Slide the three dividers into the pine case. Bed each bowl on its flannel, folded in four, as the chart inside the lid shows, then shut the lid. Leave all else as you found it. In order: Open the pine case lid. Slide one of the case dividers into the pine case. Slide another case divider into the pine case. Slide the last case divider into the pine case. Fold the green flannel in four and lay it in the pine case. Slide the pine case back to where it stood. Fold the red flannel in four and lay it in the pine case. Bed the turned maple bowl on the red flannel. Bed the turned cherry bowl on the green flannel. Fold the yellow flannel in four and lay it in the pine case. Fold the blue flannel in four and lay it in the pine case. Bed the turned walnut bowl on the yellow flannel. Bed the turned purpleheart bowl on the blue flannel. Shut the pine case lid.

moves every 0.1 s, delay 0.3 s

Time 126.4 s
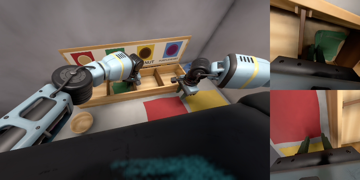C556 R569618323500600500479500598040e633543283 L486628346476597494405475480008e454553290 E488555

Le499511497
L502500501
L505501501500500500518
L506500501
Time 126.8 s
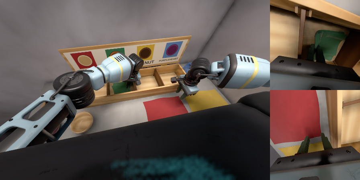C556 R569618323500600500479500598040e633543283 L486628346476597494405475480008e453558289 E488555

L505499501501500499500
L508496501501500497500
L511492501501501495500
L511484502501501494500
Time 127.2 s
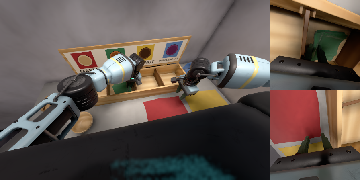C556 R569618323500600500479500598040e633543284 L487628346476597494405475479023e456559289 E488555

L507477501501500494500
L498469499502500493500
L488465497502500491514
L476464494501500490500
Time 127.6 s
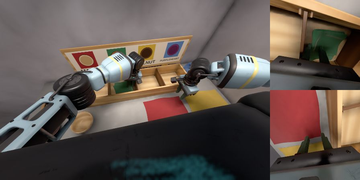C556 R569618323500600500479500598040e633543283 L489625347482598496404481479026e453558289 E488555

L470466490501500491526
L473472489501500494500
L480480490
L489490494
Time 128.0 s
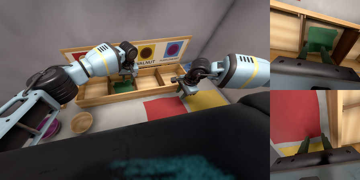C556 R569618323500600500479500598040e633543283 L485611345495600499402494479040e435554291 E488555

L496497498
hold
hold
R500500500 L503500495500504500500
